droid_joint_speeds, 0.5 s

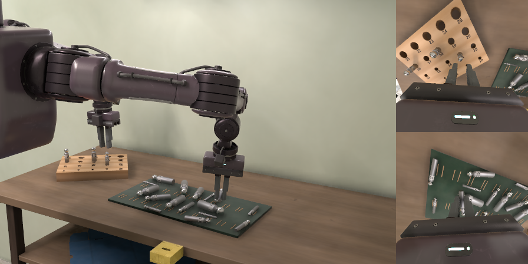R joints 78 73 -91 94 -72 -1 89, 465 -406 78, 7 10 -99, -36 93 7, 9. L joints 100 15 -122 64 -64 23 -38, 604 116 113, 0 -5 -100, 1 -100 5, 21. Torso joints 809. Base. Camera -659 -928 586, 85 45 -25, 47 -88 2

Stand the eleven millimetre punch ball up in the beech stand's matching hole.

[-0.08, -0.05, 0.10, 0.40, 0.25, 0.09, -0.21, 1.00, 0.01, 0.51, 0.31, 0.63, 0.11, -0.11, 0.14, 0.79, 0.000, 0.000, 0.000, 0.000]
